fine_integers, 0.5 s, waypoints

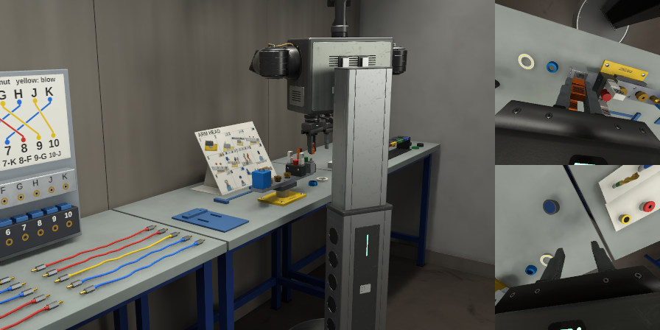R 541 -269 143, 0 0 -100, 22 -98 0, 51. L 295 -25 187, 0 -1 -100, -54 84 0, 21. Base. Camera -1653 1040 613, 91 -36 -22, -37 -93 -1
54140,-26858,14274,31193,3432,-24,5074,29451,-2473,18679,8811,-30113,84,2141,0,0,0

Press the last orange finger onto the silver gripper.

54016,-26889,14233,31201,3436,-23,5074,29431,-2044,17766,8289,-30268,51,0,3,1,-8
